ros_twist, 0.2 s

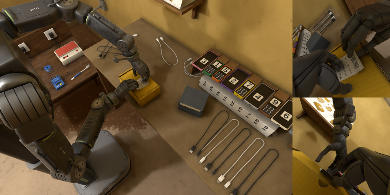R 445 -101 945, 85 -4 -53, 53 -3 85, 17, tips 13 23 104, 17 53 106, 3 52 105, -11 53 102, -23 54 92. L 498 -76 935, -2 16 -99, -13 98 16, 42, tips 13 -12 105, 18 -65 105, 4 -67 105, -10 -67 102, -23 -68 92. Base. Camera 193 -600 1668, 29 46 -84, 76 -64 -9

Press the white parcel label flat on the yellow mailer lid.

right_twist: {linear: {x: -0.049, y: 0.007, z: 0.007}, angular: {x: 0.00, y: 0.00, z: 0.00}}
right_gripper: {position: 0.014}
right_thumb: {thumb_x: 0.001, thumb_y: 0.005, thumb_z: -0.001}
right_index: {index_x: 0.000, index_y: 0.000, index_z: 0.000}
right_middle: {middle_x: 0.000, middle_y: 0.000, middle_z: 0.000}
right_ring: {ring_x: 0.000, ring_y: 0.000, ring_z: 0.000}
right_little: {little_x: 0.000, little_y: 0.000, little_z: 0.000}
left_twist: {linear: {x: -0.002, y: 0.000, z: 0.001}, angular: {x: 0.00, y: 0.00, z: 0.00}}
left_gripper: {position: 0.048}
left_thumb: {thumb_x: 0.000, thumb_y: 0.000, thumb_z: 0.000}
left_index: {index_x: 0.001, index_y: -0.009, index_z: 0.001}
left_middle: {middle_x: -0.004, middle_y: 0.000, middle_z: 0.005}
left_ring: {ring_x: 0.000, ring_y: 0.000, ring_z: 0.000}
left_little: {little_x: 0.000, little_y: 0.000, little_z: 0.000}
cmd_vel: {linear: {x: 0.000, y: 0.000}, angular: {z: 0.00}}
